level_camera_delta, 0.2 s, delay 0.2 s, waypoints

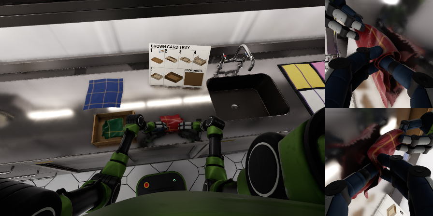R 119 884 351, -86 48 18, -51 -84 -17, 0, tips 0 -7 146, 12 6 149, -12 7 147. L 17 885 344, 86 47 19, -42 88 -22, 0, tips 0 8 146, 12 -4 148, -12 -3 147. Base. Camera 928, 0 88 48, 100 0 0

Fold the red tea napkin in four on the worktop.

R502506492505497494500t500510496i500490496m500491496 L502506490515507508501t500490496i500510496m500507497
